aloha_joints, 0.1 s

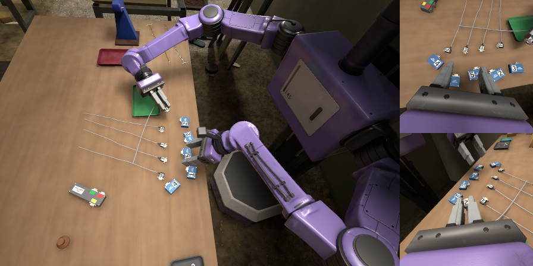R joints 86 44 73 59 127 111 -147, 533 -205 65, -37 84 -39, 92 40 0, 14. L joints 99 36 72 123 27 71 53, 500 16 75, 62 -28 -74, -47 -88 -6, 59. Torso joints 663. Camera 625 302 705, -25 -48 -84, -95 30 11
[1.734, 0.634, 1.265, 2.150, 0.474, 1.241, 0.931, 0.62, 1.493, 0.775, 1.269, 1.033, 2.216, 1.942, -2.573, 0.15, 0.663]

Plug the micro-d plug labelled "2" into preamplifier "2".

[1.743, 0.410, 1.240, 2.147, 0.247, 1.548, 1.207, 0.62, 1.493, 0.776, 1.268, 1.034, 2.216, 1.942, -2.573, 0.00, 0.663]
